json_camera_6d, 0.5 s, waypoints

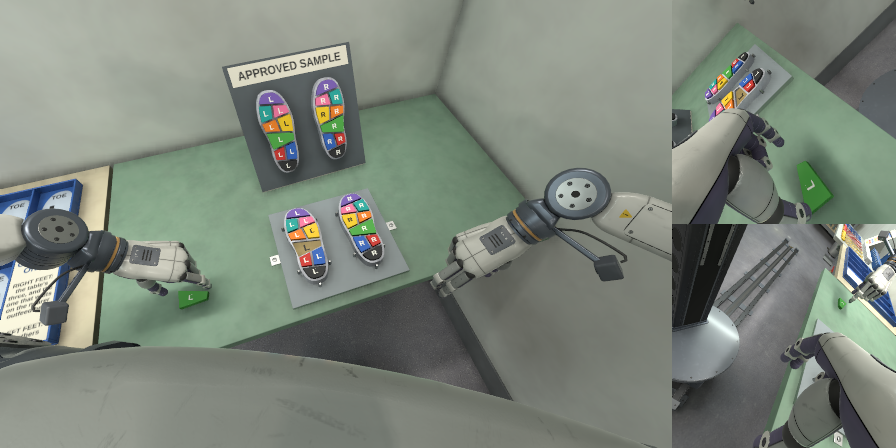R 239 104 549, -1 54 84, -94 28 -19, 86, tips 15 -4 124, 24 98 126, 6 98 126, -10 40 66, -22 39 60. L -298 126 585, 1 54 84, -99 13 -7, 47, tips 15 -4 125, 15 -89 126, 7 -43 74, -10 -40 66, -22 -39 59. Base. Head 10 57. Camera 625, 0 -54 -84
{"right": {"position": [0.239, 0.104, 0.549], "rotation": [0.333, 0.795, -0.507, -0.943, 0.276, -0.187], "gripper": 0.086, "thumb": [0.015, -0.004, 0.124], "index": [0.024, 0.098, 0.126], "middle": [0.006, 0.098, 0.126], "ring": [-0.010, 0.040, 0.066], "little": [-0.022, 0.039, 0.060]}, "left": {"position": [-0.298, 0.126, 0.585], "rotation": [0.149, 0.831, -0.535, -0.989, 0.131, -0.072], "gripper": 0.047, "thumb": [0.015, -0.004, 0.125], "index": [0.015, -0.089, 0.126], "middle": [0.007, -0.043, 0.074], "ring": [-0.010, -0.040, 0.066], "little": [-0.022, -0.039, 0.059]}, "base": [0.000, 0.000, 0.000], "head": [0.171, 1.001]}

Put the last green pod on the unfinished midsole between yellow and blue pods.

{"right": {"position": [0.238, 0.104, 0.549], "rotation": [0.333, 0.795, -0.507, -0.943, 0.276, -0.186], "gripper": 0.087, "thumb": [0.015, -0.004, 0.124], "index": [0.024, 0.098, 0.126], "middle": [0.006, 0.098, 0.125], "ring": [-0.010, 0.041, 0.066], "little": [-0.021, 0.039, 0.059]}, "left": {"position": [-0.304, 0.128, 0.588], "rotation": [0.178, 0.827, -0.533, -0.984, 0.152, -0.094], "gripper": 0.047, "thumb": [0.015, -0.004, 0.124], "index": [0.015, -0.089, 0.126], "middle": [0.007, -0.043, 0.073], "ring": [-0.010, -0.040, 0.066], "little": [-0.022, -0.039, 0.059]}, "base": [0.000, 0.000, 0.000], "head": [0.172, 1.001]}
